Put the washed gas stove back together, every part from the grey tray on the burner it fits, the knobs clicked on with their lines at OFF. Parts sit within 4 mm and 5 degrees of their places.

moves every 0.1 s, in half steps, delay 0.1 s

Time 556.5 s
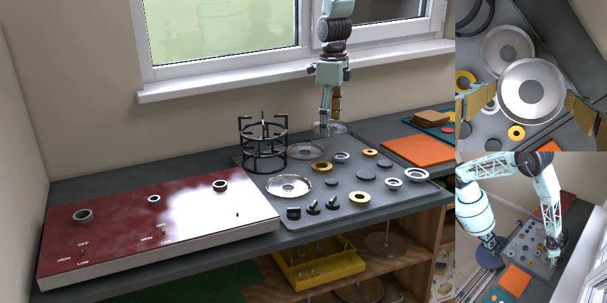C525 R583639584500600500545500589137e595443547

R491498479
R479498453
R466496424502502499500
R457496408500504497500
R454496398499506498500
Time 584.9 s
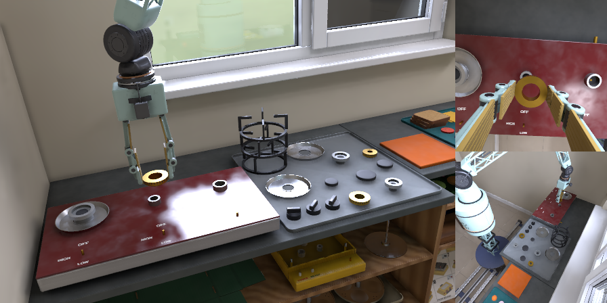C525 R442621482502600500597498524066e505439459

R387500474501492504500
R387502474499494506500
R389506476499494506500
R389510476
R393522478
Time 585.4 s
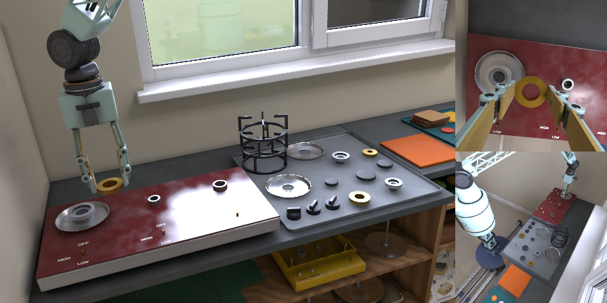C525 R413621475502600499595498530066e495455451

R402534480502498506500
R432544487
R464544494
R487528500
R497510503
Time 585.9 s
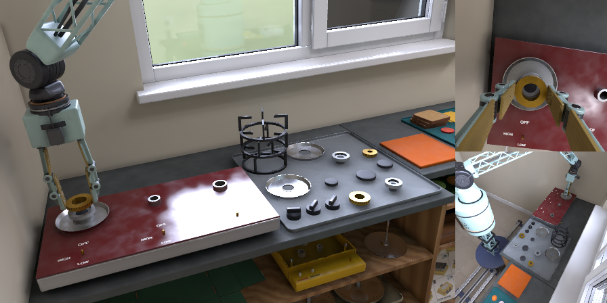C525 R395630471501600500595498531066e487477446

hold
hold
hold
hold
R500502500
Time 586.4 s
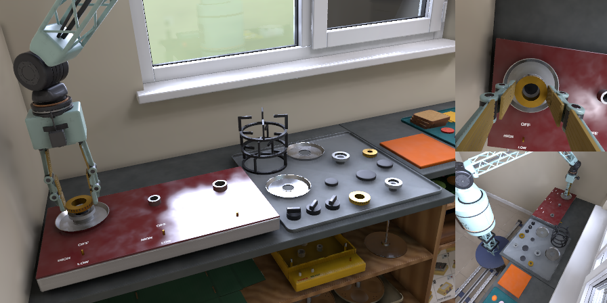C525 R395630471500600500595500531066e488476446

R500506500
R500510500
R500510500
R500510500
R500512500
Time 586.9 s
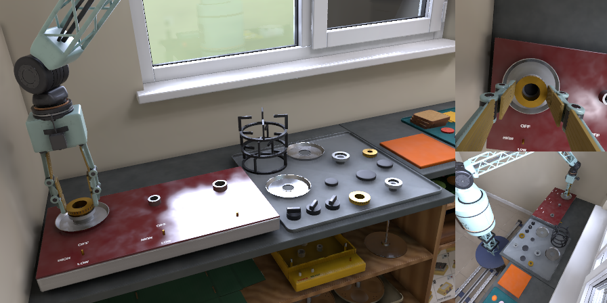C525 R395632471500600500595500531066e487478446

hold
hold
hold
R502502499500500500514
hold
hold
